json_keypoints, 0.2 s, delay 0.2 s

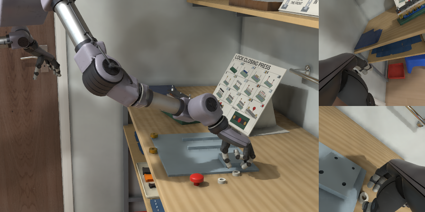R 402 -665 38, 2 -3 -100, 75 -66 4, 30, tips 15 25 124, 22 69 125, 5 69 125, -11 40 66, -27 38 59. L 320 340 175, 0 0 -100, -100 0 0, 96, tips 15 12 123, 26 -105 124, 5 -106 125, -16 -106 122, -40 -102 103. Base. Camera -677 -1437 589, 67 70 -27, 72 -69 1
{"right": {"points": [399.7, -661.2, 157.7, 383.4, -648.7, 36.9, 420.7, -681.3, 38.7], "thumb": [15.2, 24.6, 123.9], "index": [22.5, 69.4, 125.2], "middle": [5.0, 69.1, 125.0], "ring": [-11.3, 39.8, 66.4], "little": [-27.1, 37.6, 59.1]}, "left": {"points": [320.0, 339.8, 294.6, 262.1, 339.9, 174.6, 378.1, 339.9, 174.7], "thumb": [15.0, 12.0, 123.1], "index": [25.9, -105.4, 124.4], "middle": [5.0, -106.2, 125.3], "ring": [-16.1, -106.4, 121.7], "little": [-39.7, -102.0, 103.2]}, "base": [0.0, 0.0, 0.000]}

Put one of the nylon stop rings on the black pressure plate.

{"right": {"points": [401.1, -661.0, 157.7, 384.8, -648.7, 36.9, 422.2, -681.3, 38.7], "thumb": [15.2, 25.0, 124.2], "index": [22.4, 69.1, 124.9], "middle": [5.0, 69.2, 125.0], "ring": [-11.3, 39.9, 66.7], "little": [-27.4, 37.7, 58.9]}, "left": {"points": [319.9, 339.8, 294.7, 262.1, 339.9, 174.6, 378.1, 339.9, 174.7]}, "base": [0.2, -0.1, 0.000]}
